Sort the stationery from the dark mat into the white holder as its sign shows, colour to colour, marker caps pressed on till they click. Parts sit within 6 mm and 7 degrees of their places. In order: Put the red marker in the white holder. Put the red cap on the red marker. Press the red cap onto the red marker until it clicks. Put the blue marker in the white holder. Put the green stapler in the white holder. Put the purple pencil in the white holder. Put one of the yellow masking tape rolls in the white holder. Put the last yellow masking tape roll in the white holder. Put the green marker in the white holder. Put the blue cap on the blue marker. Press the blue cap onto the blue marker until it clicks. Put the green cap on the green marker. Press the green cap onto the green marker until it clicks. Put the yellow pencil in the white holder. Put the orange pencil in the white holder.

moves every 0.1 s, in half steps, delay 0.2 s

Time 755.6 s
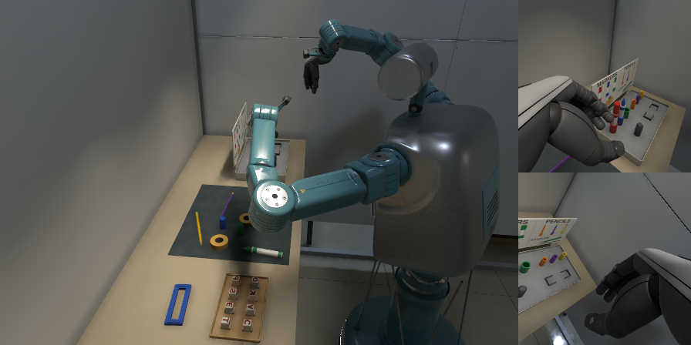C530 R553604586500600500479500598029t515525625i521569625m504569625e619575597 L513627542548571552573500432029t515475624i521431626m504431625e507623433

B487453457
B490461464
B493471473
B495481482
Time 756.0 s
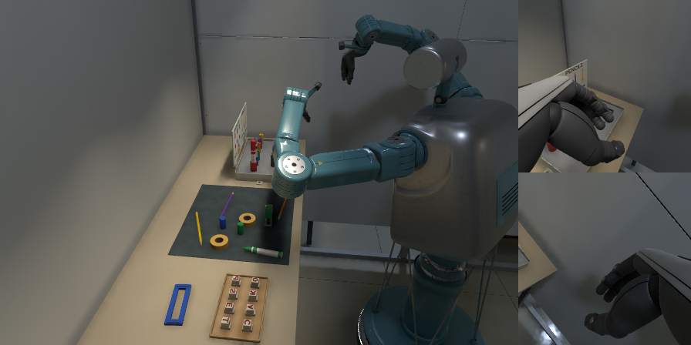C530 R587604608499600500492500600029t515525625i521569625m504569625e653575610 L541627570555571545563500423029t515475624i521431626m504431625e520623462

B497491491
hold
hold
hold
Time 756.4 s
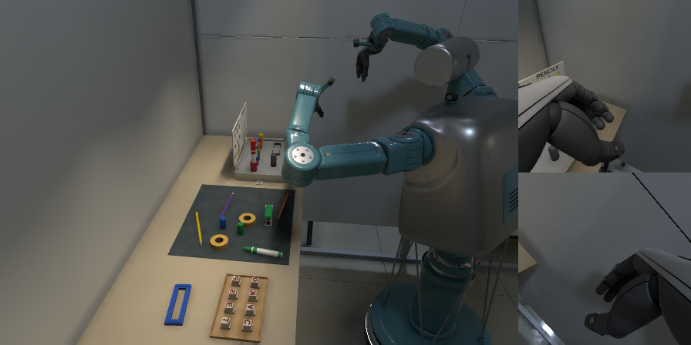C530 R595604613500600500496500600029t515525625i521569625m504569625e662575613 L548627576556571543561500420029t515475624i521431626m504431625e524623469

hold
hold
hold
L489508485498514504500t500501500i500499500m500499500
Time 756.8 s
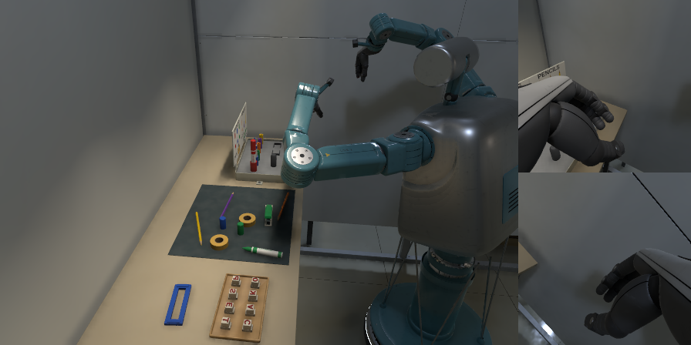C530 R595604613500600500496500600029t515525625i521569625m504569625e661575613 L548627576556571543561500421029t515475624i521431626m504431625e524623469

L479518471494530508500t500507500i500493500m500494500
L471522464494536511500t500508500i500492500m500492500
L472522466494536511500
L475522466495538512500
